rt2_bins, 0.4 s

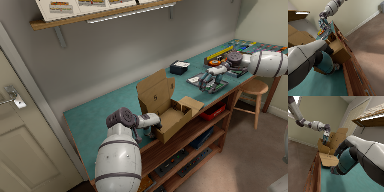R 641 -215 892, 1 59 -81, 26 78 57, 44, tips 21 20 154, 30 85 155, 6 83 155. L 623 202 826, 11 -18 -98, -8 98 -19, 3, tips 22 -48 151, 29 -71 154, 7 -71 152. Base. Camera 159 499 1431, 72 -42 -56, -57 -82 -11

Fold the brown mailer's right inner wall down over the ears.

0 133 118 116 148 88 151 194 128 133 127 128 124 127 128 125 127 129 132 129 89 125 128 255 127 129 129 128 128 128 128 128 128 128 128 128
